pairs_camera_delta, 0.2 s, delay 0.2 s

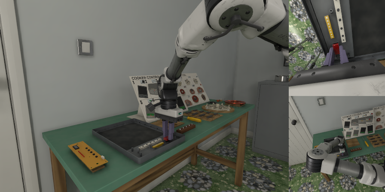R 98 166 664, 1 99 15, -67 -11 73, 17. Base. Camera 299, -2 -99 -16

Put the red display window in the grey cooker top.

position x=+0 y=+8 z=+1 rotation rx=-0.1 ry=+0.4 rz=+0.2 grip=-3 | base forward=+0 left=+0 turn_left=+0.0
